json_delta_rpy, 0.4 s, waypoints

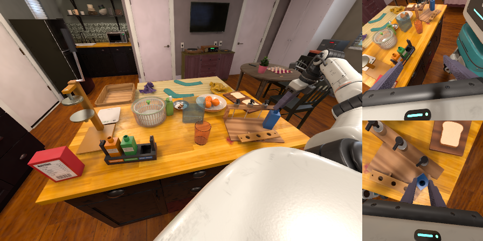R 182 -835 161, 21 -7 -97, -30 -95 0, 35. L 368 136 340, 2 -75 -66, -100 0 -3, 128. Base. Head -42 40. Camera 133 -57 531, 57 -52 -64, -67 -74 0

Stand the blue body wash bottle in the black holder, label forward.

{"right": {"position": {"x": 0.4, "y": 0.4, "z": -23.6}, "rotation": {"roll": -0.3, "pitch": -0.3, "yaw": -0.3}, "grip": 0.35}, "base": {"forward": 0.5, "left": -0.1, "turn_left": 0.0}, "head": {"pan": 0.1, "tilt": 0.0}}
